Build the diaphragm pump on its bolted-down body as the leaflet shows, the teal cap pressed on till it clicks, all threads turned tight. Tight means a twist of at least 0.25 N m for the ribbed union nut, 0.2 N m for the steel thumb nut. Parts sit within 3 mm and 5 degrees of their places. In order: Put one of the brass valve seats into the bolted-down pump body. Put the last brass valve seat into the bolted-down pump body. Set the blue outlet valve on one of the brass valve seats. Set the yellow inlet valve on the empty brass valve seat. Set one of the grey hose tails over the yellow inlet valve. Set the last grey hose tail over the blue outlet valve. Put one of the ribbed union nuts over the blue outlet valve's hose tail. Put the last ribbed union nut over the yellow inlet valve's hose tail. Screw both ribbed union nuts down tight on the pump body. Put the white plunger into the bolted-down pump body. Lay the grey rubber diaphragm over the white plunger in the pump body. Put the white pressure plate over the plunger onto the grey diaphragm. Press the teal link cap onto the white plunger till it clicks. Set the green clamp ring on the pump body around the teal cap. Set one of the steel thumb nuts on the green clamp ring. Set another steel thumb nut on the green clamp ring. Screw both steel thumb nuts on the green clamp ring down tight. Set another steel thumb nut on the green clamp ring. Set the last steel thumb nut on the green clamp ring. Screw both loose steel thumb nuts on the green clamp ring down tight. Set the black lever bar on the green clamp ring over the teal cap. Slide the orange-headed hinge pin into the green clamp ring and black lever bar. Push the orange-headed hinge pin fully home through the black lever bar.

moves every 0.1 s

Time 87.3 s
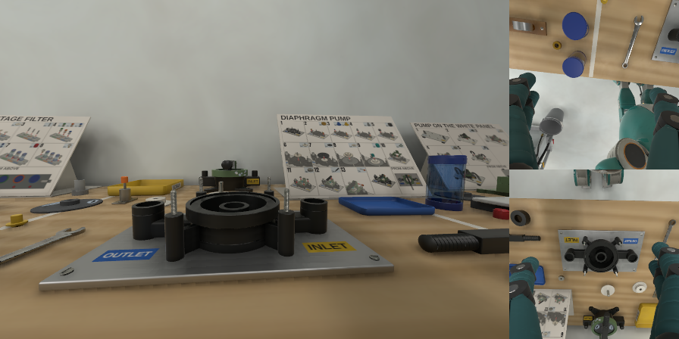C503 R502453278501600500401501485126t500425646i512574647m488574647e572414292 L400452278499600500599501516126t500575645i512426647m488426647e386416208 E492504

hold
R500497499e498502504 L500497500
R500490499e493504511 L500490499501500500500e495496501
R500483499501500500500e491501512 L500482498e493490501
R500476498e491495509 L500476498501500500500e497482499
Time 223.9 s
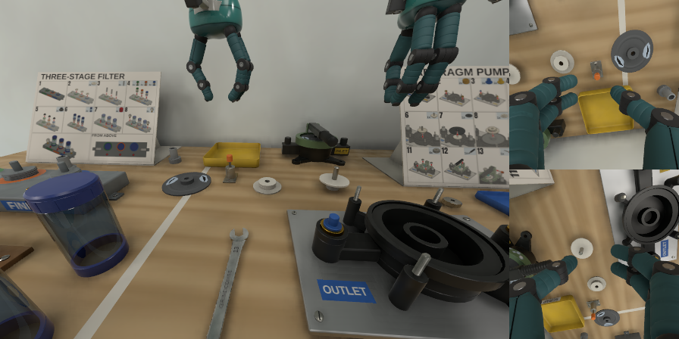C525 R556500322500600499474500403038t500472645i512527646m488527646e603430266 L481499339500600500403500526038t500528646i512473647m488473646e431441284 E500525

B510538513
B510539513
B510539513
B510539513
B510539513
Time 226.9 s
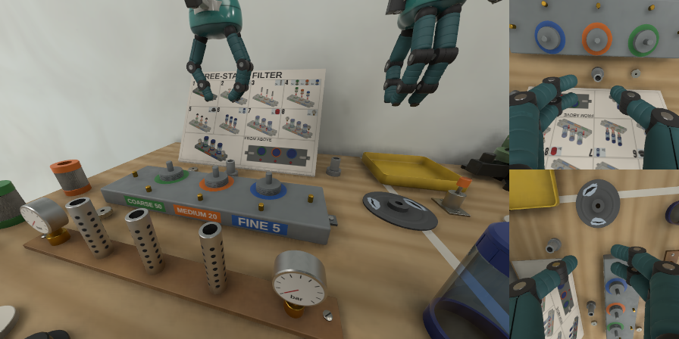C525 R556500322500600499474500403038t500472645i512527646m488527646e603430266 L481499339500600500403500526038t500528646i512473647m488473646e431441284 E500525

hold
hold
R498503517 L499513507502500499500i500501499
R497507536501500500500t500503500i500497500m500497500 L499526515504500499500
R495511549502499500500t500499500i500500501m500501500 L498539521505499498500
R495514555t500503500i500497500m500498500 L498544522506499498500
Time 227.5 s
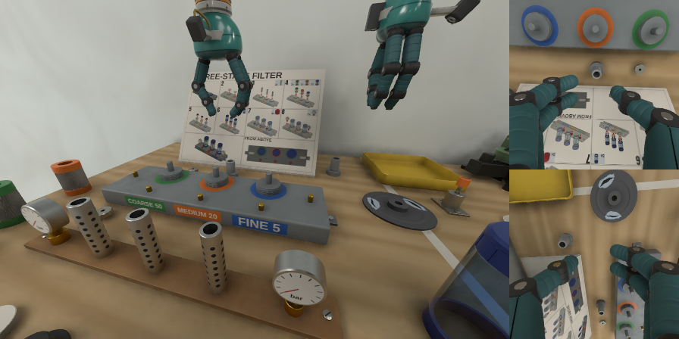C525 R555502335500600501475501403036t500473645i512526647m488526646e595434273 L481509345501600505403500525037t500528646i512474646m488473646e431447286 E500525

R495525551502499500500t500499500i500501500m500501500 L498544516505499498500
R496537541503499500500 L499540510
R498546524 L500532505
R500549510 L501524502501500500500
R501540503 L500512500
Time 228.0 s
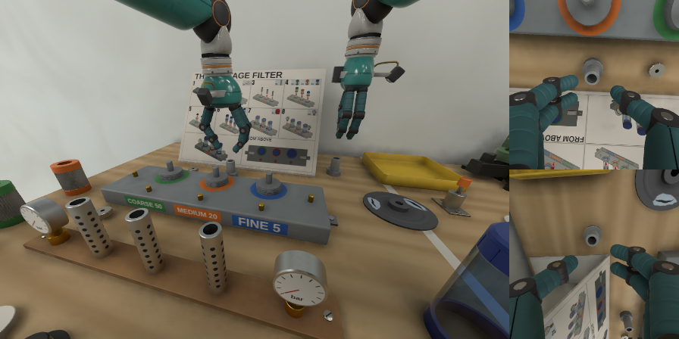C525 R553522353500600503476503403037t500472645i512527647m488527646e582450284 L480528350503599510403501525037t500528646i512474646m488473646e432458287 E500525

R500530500 L500504499
R499516500
hold
hold
hold
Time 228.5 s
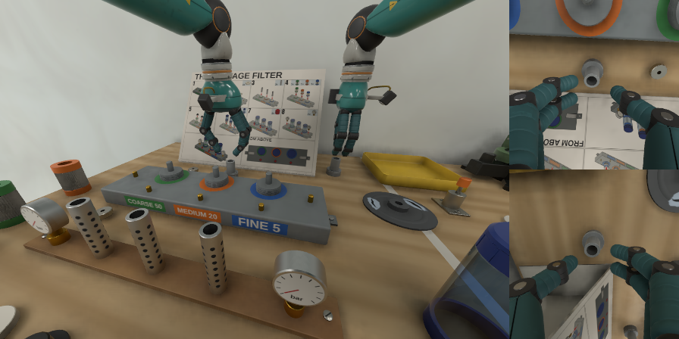C525 R553530353500600503476503403038t500472645i512527647m488527646e582455285 L480530350503599510403500525037t500528646i512474646m488473646e432458288 E500525

R501511502t500501500i500498500m500499500 L501511501t500497499i500501500m500501500
R502521503500500501500t500505499i500495499m500496499 L502522502t500493498i500503499m500503499
R501524503t500501500i500498500m500499500 L501525502t500497499i500501500m500501500
R500517503t500505499i500496499m500496499 L501518503t500495499i500504500m500504500
R500509500t500499501i500501501m500500501 L500510501t500503501i500499501m500500501
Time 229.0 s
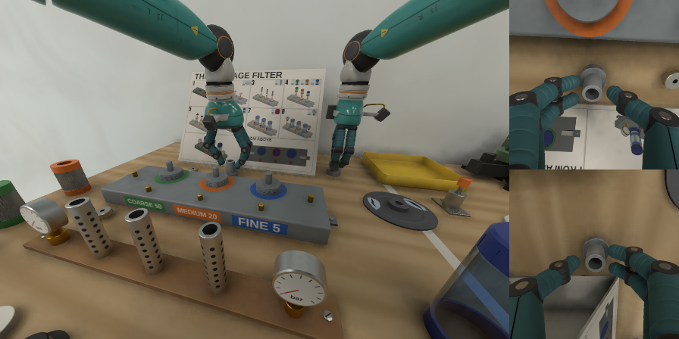C525 R554540355499600503476503403031t500476645i512523646m488524646e580461286 L481539351503599510403500525030t500523645i512476646m488476646e434464288 E500525

R500503499
hold
Rt500504500i500495500m500496500 Lt500496500i500504500m500504500
Rt500505500i500494500m500495500 Li500505500m500505500
Rt500505500i500494500m500495500 Lt500495500i500505500m500505500
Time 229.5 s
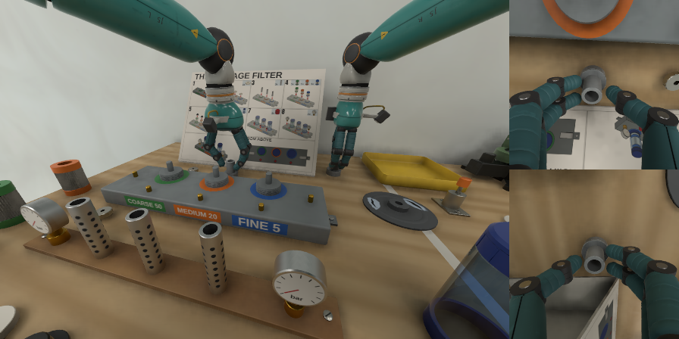C525 R554540355499600503476503403026t500478645i512520647m488521647e580461286 L481540351503599510403500525026t500522645i512479647m488479647e434464288 E500525

Rt500505500i500494500m500495500 Lt500496500i500505500m500505500
Rt500505500i500494500m500495500 Lt500496500i500505500m500505500
Rt500505500i500494500m500495500 Lt500495500i500505500m500505500
Rt500505500i500494500m500495500 Lt500496500i500505500m500505500
Rt500500499i500499499m500495500 Lt500498500i500505500m500505500
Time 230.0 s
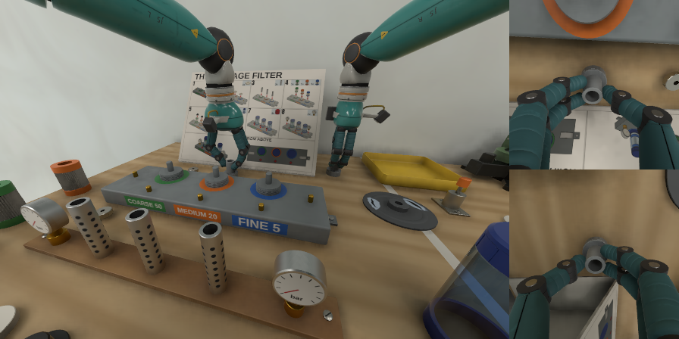C525 R554540355499600504476503403016t500483646i512515648m488516647e580461286 L481540351503599510403500525016t500517646i512484647m488484647e434464288 E500525

Rt500503499i500496498m500498499 Lt500498499i500502499m500502499
Rt500507497i500493497m500496498 Lt500494497i500504498m500504498
Rt500512496i500491497m500494497 Lt500489496i500507497m500507497
Rt500510497i500493498m500495498 Lt500489496
Li500508497m500508497
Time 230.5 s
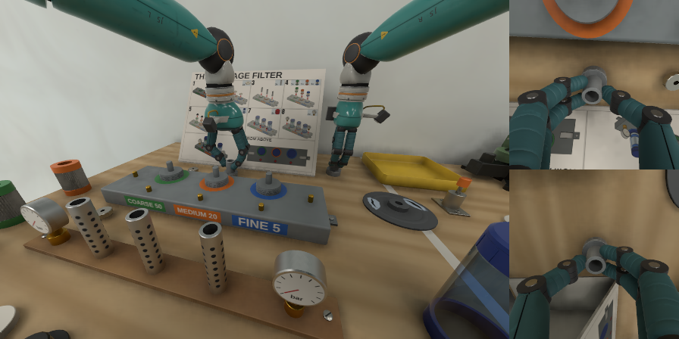C525 R554540355499600504476503403014t500484645i512514647m488515646e580461286 L481540351503599510403500525014t500516645i512485647m488485646e434464288 E500525

Rt500508497
Ri500492497
hold
hold
R500482500 L500484500
R500463500e501476497 L500467500500501500500
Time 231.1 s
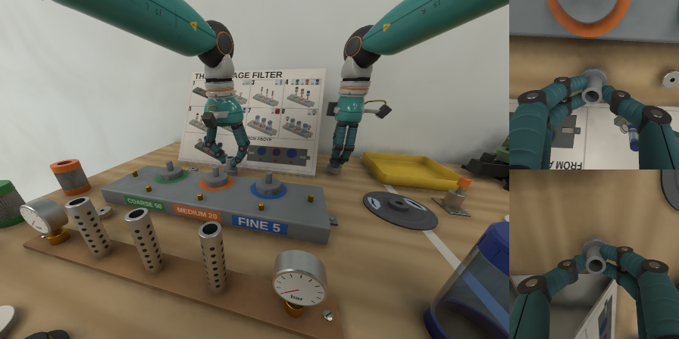C525 R554535355499600504476503403014t500484645i512514647m488515646e581459286 L481535351503599510403500525014t500516645i512485646m488485646e434463288 E500525

R500447501501501500500 L500452501500504501500
R499444498501500500500 L500449498499508501500
R497444490501500500500 L500449490498516502500
R494449479501500500500 L500453480498522503500
R489464463 L501465464498522503500
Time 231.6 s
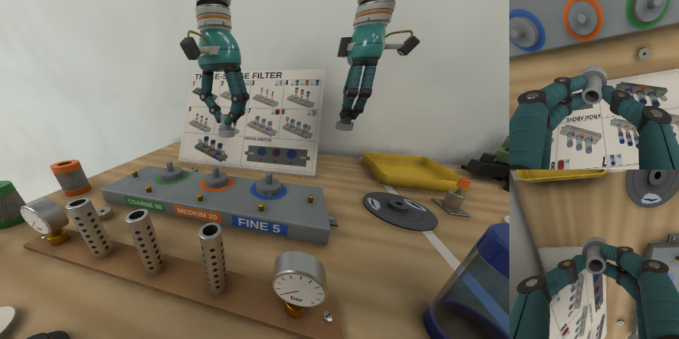C525 R552506348499600506475506403014t500484645i512514647m488515646e585441281 L481509345502600507413498550014t500516645i512485646m488485646e431449286 E500525

R485480449498500500500 L500477451498521502500
R483489443 L500485445497520502500
R482491443497500500500t500509497i500491497m500493498e518479480 L500488445497520502500
R483493444497500500500t500510496i500490497 L500489447497519501500
R484494447497500500500t500511495m500492497 L500490450497518501500e483487490
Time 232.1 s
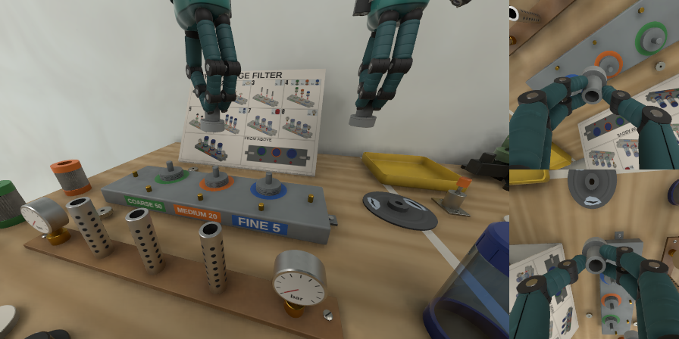C525 R544501320500600503475503403014t500484645i512514647m488515647e597428269 L481501318500600503435498576014t500516645i512485646m488485646e416439280 E500525

R486494455497500500500 L501491458497515501500
R490496466497500500500t500511496i500490496 L501494469497511501500
R495499482t500510496 L500497484498506500500
Rt500509497i500491496m500493497
Rt500507497i500492497m500495498
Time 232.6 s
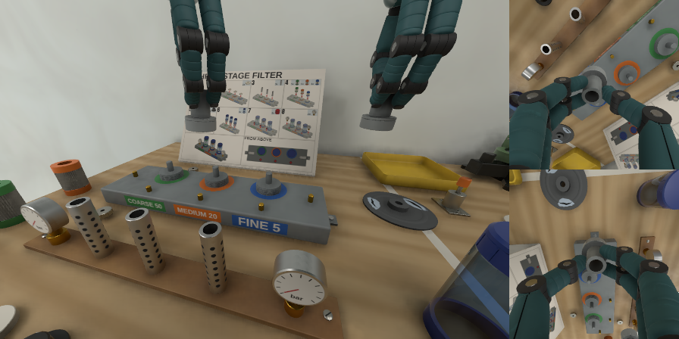C525 R539499305500600500475500403013t500484645i512514647m488514646e600425265 L482498304500600500450500586014t500516645i512485646m488485646e412436277 E500525

hold
hold
B499498500
B499496499
B498493498
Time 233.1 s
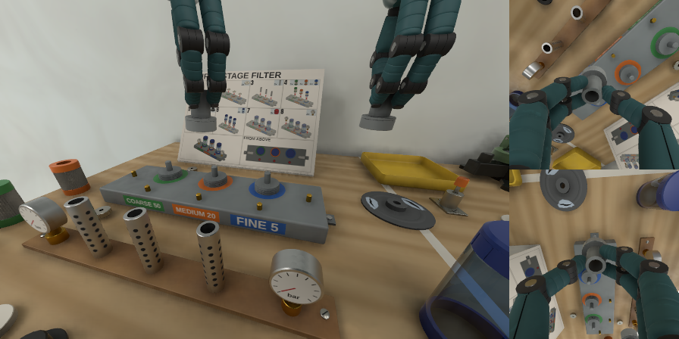C525 R539499305500600500475500403014t500484645i512514647m488515646e600425266 L482498304500600500449500586014t500516645i512485646m488485646e412436277 E500525

B497491497
B496488496
B495485495
B495482495
B494480494
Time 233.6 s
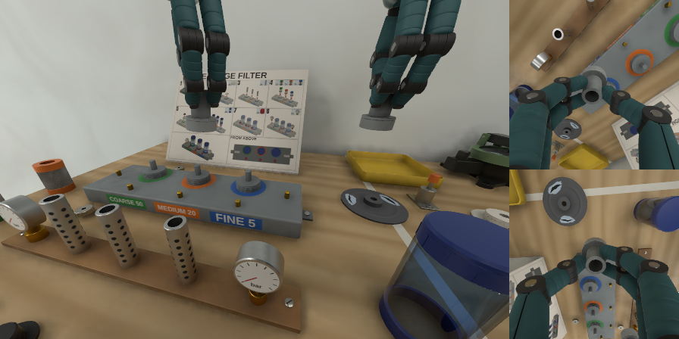C525 R539499305500600500475500403014t500484645i512514647m488515646e599425266 L482498304500600500449500586014t500516645i512485646m488485646e411436278 E500525

B493478493
B492476492
B492473492
B491471492
R501500500 B490469491
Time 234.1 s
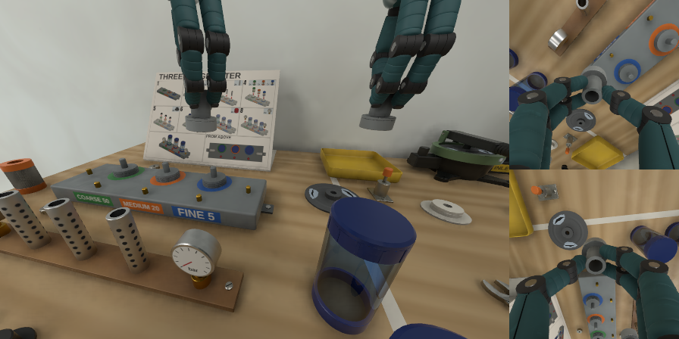C525 R539499305500600500475500403014t500484645i512514647m488515646e598425266 L482498304500600500449500586014t500516645i512485646m488485646e410436277 E500525

B490468490
L500500499 B489467490
B489466489
B489464489
B488462489
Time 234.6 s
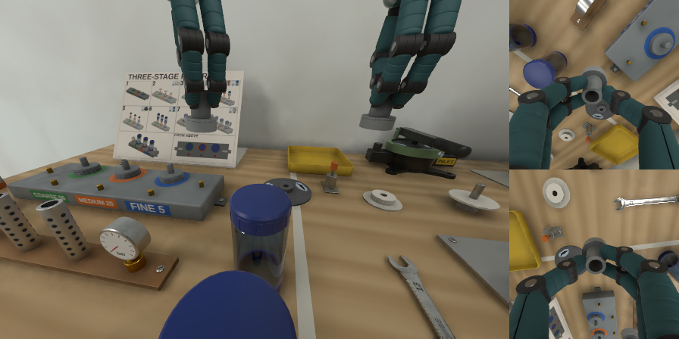C525 R539499305500600500475500403014t500484645i512514647m488515646e598425266 L482498304500600500449500586014t500516645i512485646m488485646e410436278 E500525

B488462489
B488462488
B487462488
B487461488
B488461488
